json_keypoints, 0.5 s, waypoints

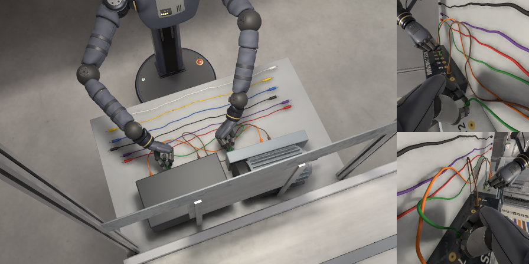R 750 -237 58, 77 -10 -63, 1 99 -14, 0, tips 13 36 124, 18 57 125, 7 45 63, -11 43 56, -22 41 51. L 757 43 58, 72 10 -69, -1 99 14, 0, tips 12 -36 124, 18 -57 125, 6 -45 63, -10 -43 57, -21 -42 51. Base. Camera 1278 -255 1688, -36 11 -93, 33 94 -2
{"right": {"points": [657.6, -224.6, 133.4, 750.1, -246.6, 59.5, 750.4, -226.7, 56.7], "thumb": [13.3, 35.8, 123.8], "index": [17.6, 56.8, 125.3], "middle": [6.7, 45.1, 63.1], "ring": [-10.6, 42.7, 56.2], "little": [-21.7, 41.4, 50.9]}, "left": {"points": [671.4, 30.9, 141.1, 757.1, 53.3, 59.6, 757.3, 33.4, 56.7], "thumb": [12.5, -35.7, 124.2], "index": [18.2, -56.6, 125.4], "middle": [6.1, -45.0, 62.6], "ring": [-9.8, -43.0, 56.6], "little": [-21.3, -41.9, 51.2]}, "base": [0.0, 0.0, 0.000]}

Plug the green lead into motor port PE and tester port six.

{"right": {"points": [646.7, -233.9, 131.6, 738.8, -249.8, 55.4, 738.3, -225.2, 53.7], "thumb": [13.2, 33.1, 123.9], "index": [16.0, 59.3, 125.3], "middle": [6.6, 45.2, 63.1], "ring": [-10.8, 42.9, 55.8], "little": [-20.8, 41.5, 51.7]}, "left": {"points": [654.0, 43.6, 129.8, 746.3, 57.6, 53.3, 745.2, 31.8, 51.6], "thumb": [12.3, -32.5, 124.4], "index": [17.8, -60.6, 125.5], "middle": [6.0, -45.1, 63.1], "ring": [-9.9, -43.2, 56.4], "little": [-21.3, -41.5, 51.6]}}
